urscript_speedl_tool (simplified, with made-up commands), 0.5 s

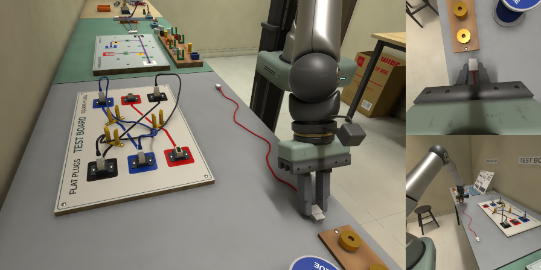R 211 352 295, 12 91 -41, -97 1 -26, 22. Camera 1172, 2 57 82, 100 -4 0

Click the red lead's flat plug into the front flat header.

speedl(in_tool([-0.064, 0.081, -0.090, 0.18, -0.36, 0.99]), a=5)
rq_move(209)
